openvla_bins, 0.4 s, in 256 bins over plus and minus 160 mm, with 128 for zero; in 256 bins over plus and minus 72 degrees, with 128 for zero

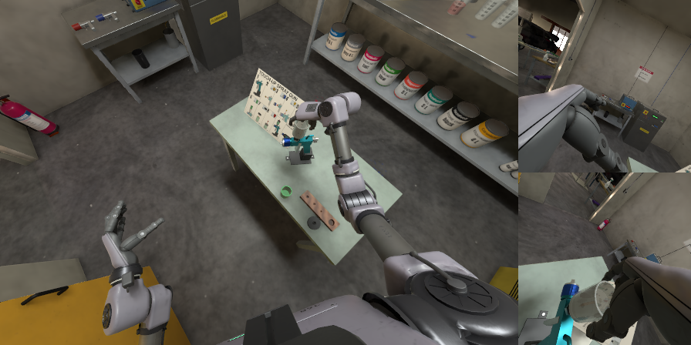R 185 -208 757, 6 15 99, -93 -34 11, 48, tips 15 3 124, 24 90 125, 5 43 74, -11 40 66, -27 38 60. L -341 119 497, 25 -71 66, 91 40 8, 96, tips 15 12 123, 26 -105 124, 5 -106 125, -16 -106 122, -40 -102 103. Base. Head -18 69. Camera 958, 0 -36 -93

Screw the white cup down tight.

127 127 125 110 107 72 130 128 128 128 128 128 128 128 128 128 128 128 128 128 128 128 128 128 128 128 128 128 255 128 128 128 128 128 128 128 128 128 128 128 128 128 128 128 128 128 128 128 128
